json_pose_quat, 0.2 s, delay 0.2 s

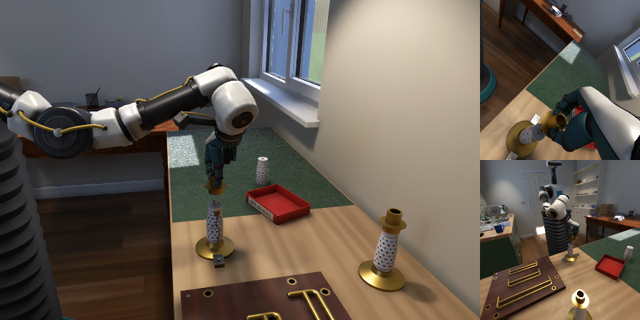R 556 -355 192, 0 0 -100, 24 97 0, 21, tips 15 28 124, 24 64 125, 6 64 125, -10 43 56, -22 42 51. Base. Camera 243 -1007 526, 47 80 -37, 87 -49 2
{"arm": {"position": [0.556, -0.355, 0.192], "rotation": [0.003, -0.119, -0.993, -0.001], "gripper": 0.021, "thumb": [0.015, 0.028, 0.124], "index": [0.024, 0.064, 0.125], "middle": [0.006, 0.064, 0.125], "ring": [-0.010, 0.043, 0.056], "little": [-0.022, 0.042, 0.051]}, "base": [0.000, 0.000, 0.000]}

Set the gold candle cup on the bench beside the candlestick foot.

{"arm": {"position": [0.591, -0.310, 0.134], "rotation": [0.001, -0.360, -0.933, -0.001], "gripper": 0.006, "thumb": [0.016, 0.048, 0.118], "index": [0.022, 0.053, 0.122], "middle": [0.006, 0.054, 0.121], "little": [-0.021, 0.041, 0.051]}}
